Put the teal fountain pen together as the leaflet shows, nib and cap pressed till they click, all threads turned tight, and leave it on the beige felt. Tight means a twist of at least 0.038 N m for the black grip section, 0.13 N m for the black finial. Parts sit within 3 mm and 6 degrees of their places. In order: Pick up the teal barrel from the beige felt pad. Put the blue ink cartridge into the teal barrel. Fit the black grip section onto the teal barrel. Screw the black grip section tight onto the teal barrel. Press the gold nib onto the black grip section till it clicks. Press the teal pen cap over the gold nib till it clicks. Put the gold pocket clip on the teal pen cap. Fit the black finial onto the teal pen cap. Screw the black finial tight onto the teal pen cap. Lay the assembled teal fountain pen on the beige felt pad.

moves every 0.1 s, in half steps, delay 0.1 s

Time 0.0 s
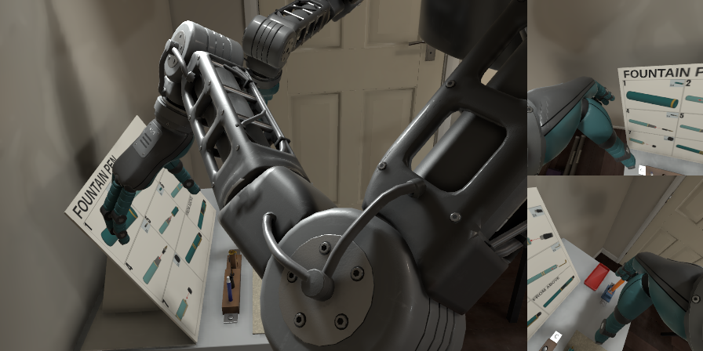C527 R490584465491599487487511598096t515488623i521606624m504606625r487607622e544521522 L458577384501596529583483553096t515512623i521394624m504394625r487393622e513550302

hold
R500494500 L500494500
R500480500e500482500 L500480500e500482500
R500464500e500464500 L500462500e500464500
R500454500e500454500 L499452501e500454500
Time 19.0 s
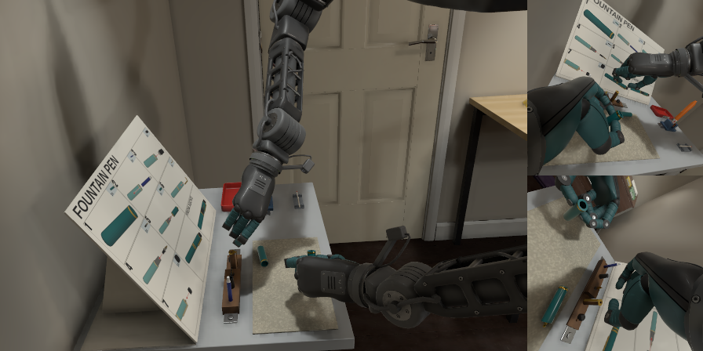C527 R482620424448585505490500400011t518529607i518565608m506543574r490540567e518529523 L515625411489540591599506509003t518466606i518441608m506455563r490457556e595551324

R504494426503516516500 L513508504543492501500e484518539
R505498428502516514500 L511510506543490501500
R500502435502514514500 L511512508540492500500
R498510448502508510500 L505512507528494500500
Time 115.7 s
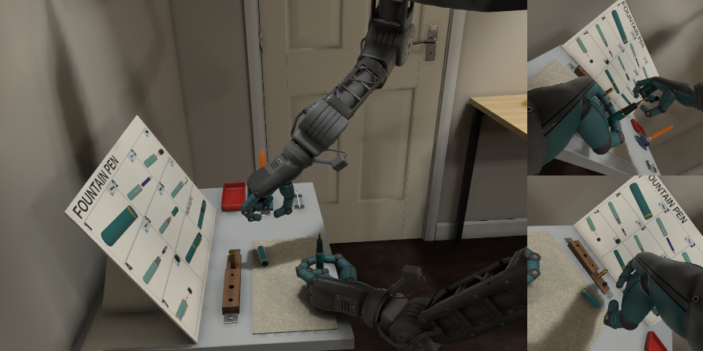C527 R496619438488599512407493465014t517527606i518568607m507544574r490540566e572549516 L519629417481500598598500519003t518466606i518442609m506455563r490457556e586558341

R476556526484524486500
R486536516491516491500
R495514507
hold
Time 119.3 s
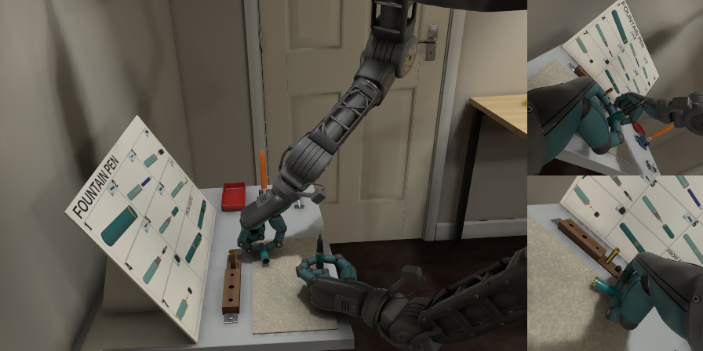C527 R492640439498600500401498483003t518533607i518557608m507544566r490541558e571553507 L519629417481500598598500519003t518466606i518442608m506455563r490457556e586558341

R516446487514476526500e516484526
R520450483518468534500e524486521
R525456480518464538500t499505497m500501499r500502499
R527460479519462540500
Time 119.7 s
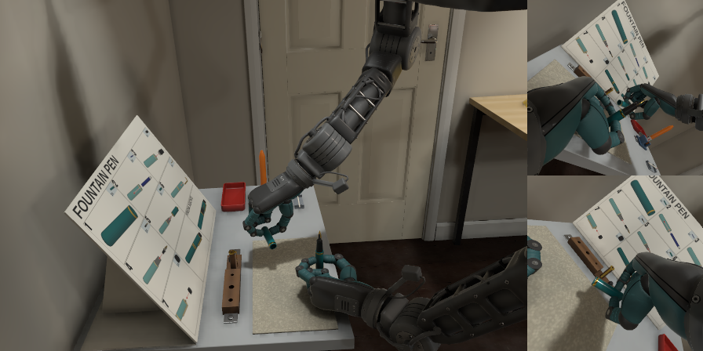C527 R495627437476597509409481463003t518533607i518557608m507544563r490542556e575550512 L519629417481500598598500519003t518466606i518442608m506455563r490457556e586558341

R525460480519462542500
R525462480519464542500
R525462480521464541500
R523462482521462541500e492484528
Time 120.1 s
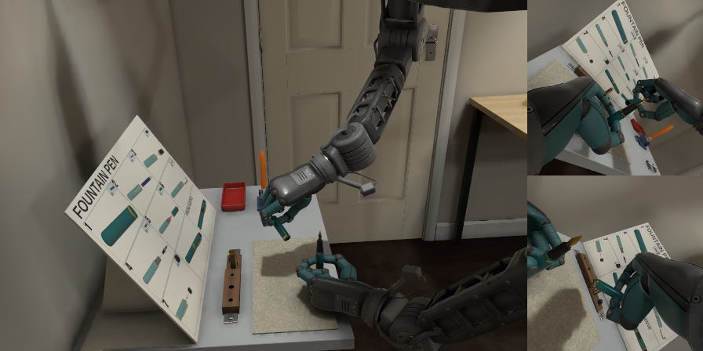C527 R499618433446584511431464437003t517533607i518557608m507545563r490543555e580547516 L519629417481500598598500519003t518466606i518442608m506455563r490457556e586558341

R521460482519462542500e481482531
R522462484519462542500e477484532
R523464482519464542500
R522464484519464542500
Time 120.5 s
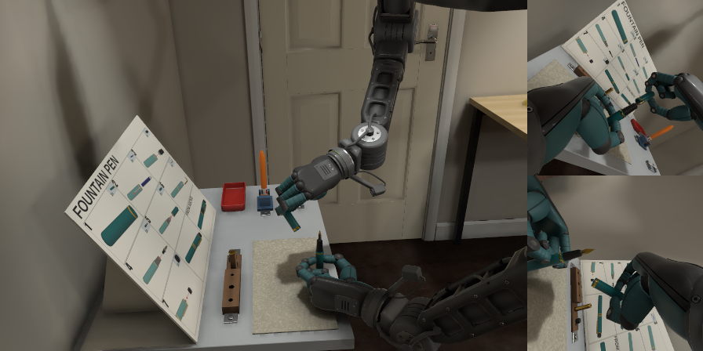C527 R503609429422562504463459417003t517533607i518557608m507545563r490543555e578544522 L519629417481500598598500519003t518466606i518442608m506455563r490457556e586558341

R522464484519462540500
R522468484520462539500
R521474482519464540500
R519480481518468536500
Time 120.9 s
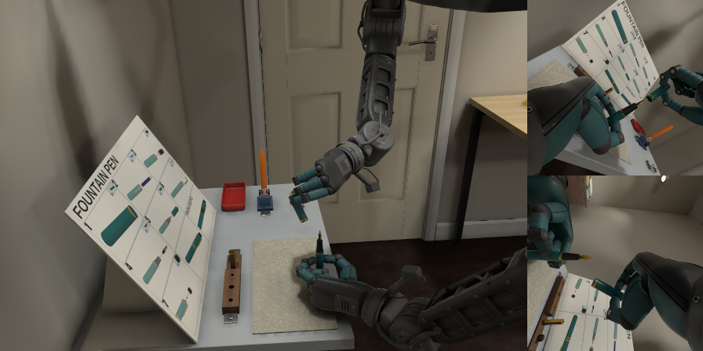C527 R507601425408538488498466406003t517533607i518557608m507545563r490543555e572541527 L519629417481500598598500519003t518466606i518442608m506455563r490457556e586558341

R520484483516470534500
R520488483515470532500
R520494483515470532500
R519498481515472530500
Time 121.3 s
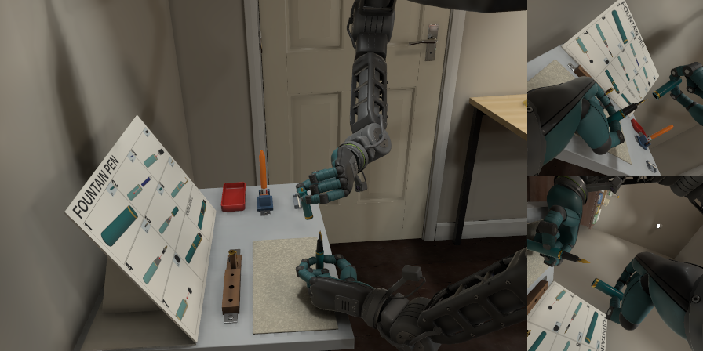C527 R511597420406517470526480405003t517533607i518557608m507545563r490543555e565539530 L519629417481500598598500519003t518466606i518442608m506455563r490457556e586558341

R521500480515472530500
R521500480513474528500
R519504481509480521500
R517510481506490509500
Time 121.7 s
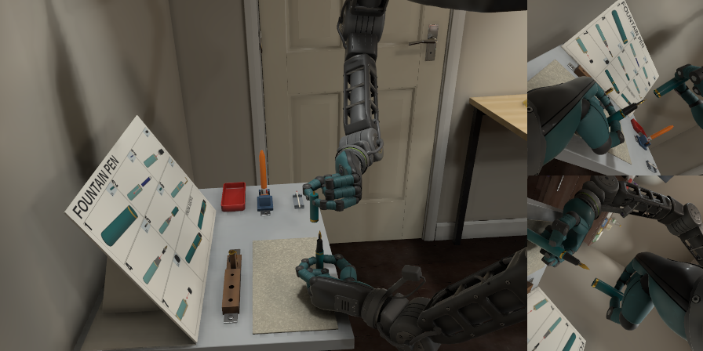C527 R516596416411501454546497411003t517533607i518557608m507545563r490543555e559539530 L519629417481500598598500519003t518466606i518442608m506455563r490457556e586558341

R514510486
R507506493
R502502498500500500500
R500500500
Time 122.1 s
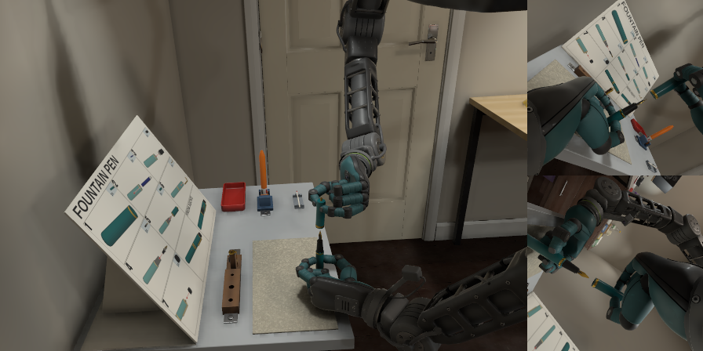C527 R518598413413500452548500413003t517533607i518557608m507545563r490543555e558540529 L519629417481500598598500519003t518466606i518442608m506455563r490457556e586558341

hold
R498504502498500498500t500509494i503486491m500500501r500499501
R496510503495500493500t501515491i504481487
R496514501495500493500
R498518498495500495500t502517490i504480487r500501500
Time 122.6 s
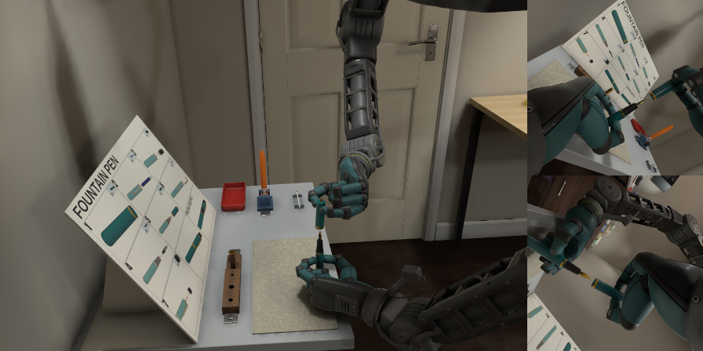C527 R518599414413501451548497413002t516533606i519557607m507545563r490543556e558540528 L519629417481500598598500519003t518466606i518442608m506455563r490457556e586558341

R500524500m500500499
R500524500
R500520500
hold
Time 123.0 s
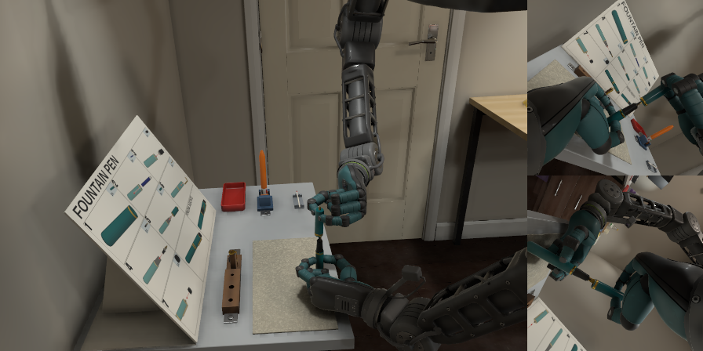C527 R518603414413502451548494413002t516533606i519556608m507545563r490543556e556542526 L519629417481500598598500519003t518466606i518442608m506455563r490457556e586558341

hold
hold
R500500500493500495500
R500500500487498492500
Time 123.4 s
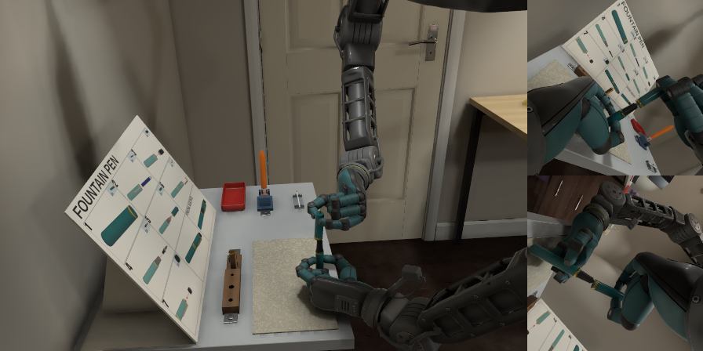C527 R518605413413502451548494413002t516533606i519556608m507545563r490543556e556543525 L519629417481500598598500519003t518466606i518442608m506455563r490457556e586558341

R500502500489498494500
hold
R502500500
hold
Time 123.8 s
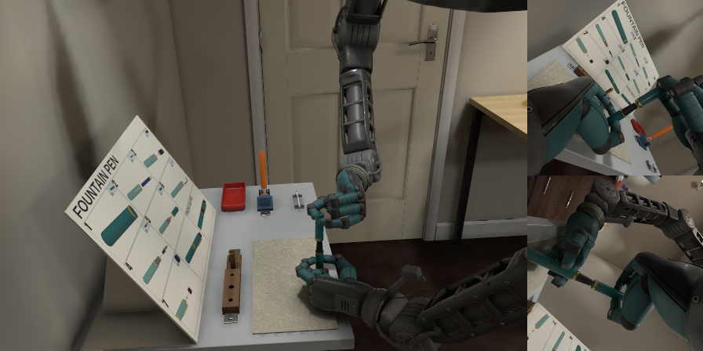C527 R518605413413502451549487414002t516533606i519556608m507545563r490543556e555543525 L519629417481500598598500519003t518466606i518442608m506455563r490457556e586558341

hold
R500508500
R502516500
R502520500e492508487
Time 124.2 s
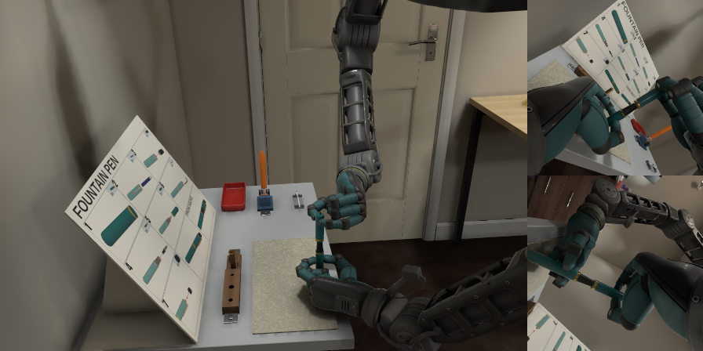C527 R518606413413502451549487414002t516533606i519556608m507545563r490543556e555544524 L519629417481500598598500519003t518466606i518442608m506455563r490457556e586558341

R500520500e488508486
R498522500e490508487
R500522500e496508486
R502516498e498508488
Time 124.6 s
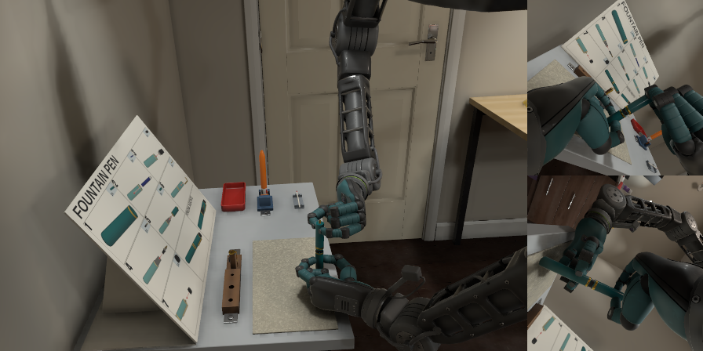C527 R518610413413502451549487414002t516533606i519556608m507545563r490543556e553545522 L519629417481500598598500519003t518466606i518442608m506455563r490457556e586558341

R500514500
R500516502
R502518502
R502516502t506516490i504481487
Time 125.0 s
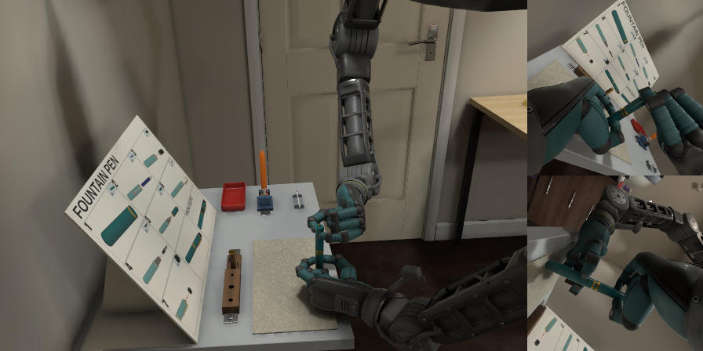C527 R518612413413502451549486414002t513534606i519556608m507545563r490543556e552546520 L519629417481500598598500519003t518466606i518442608m506455563r490457556e586557341

R503512504
R503502506
R503494506
R503492504
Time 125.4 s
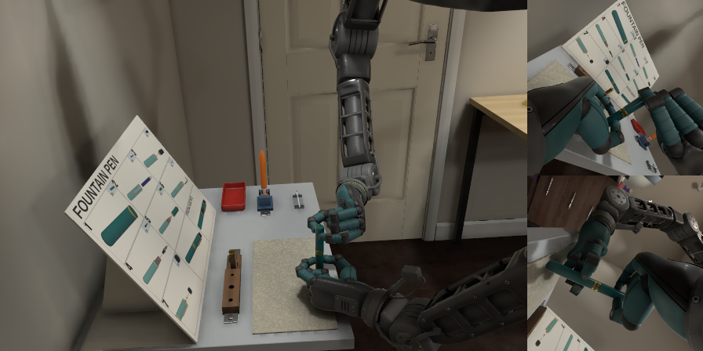C527 R518612413413502451549486414002t514534606i519556608m507545563r490543556e552546520 L519629417481500598598500519003t518466606i518442608m506455563r490457556e586558341

R502490500
hold
R500494500
hold
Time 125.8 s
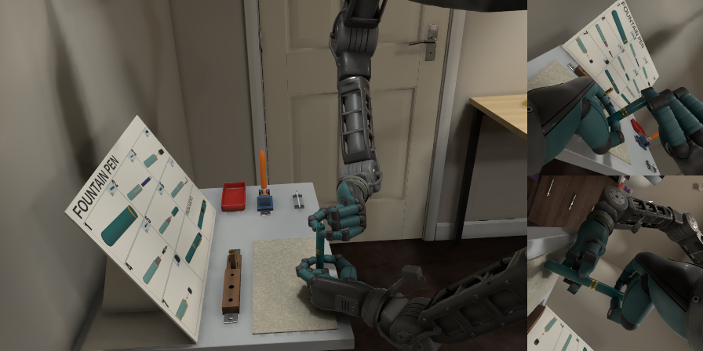C527 R518611413413502451549487414002t516534606i519556608m507545563r490543556e552546521 L519629417481500598598500519003t518466606i518442608m506455563r490457556e586558341

hold
Lt499498499i501505497
Lt500499500i501502499
Lt500501500i500499500
Lt500503500i500497500
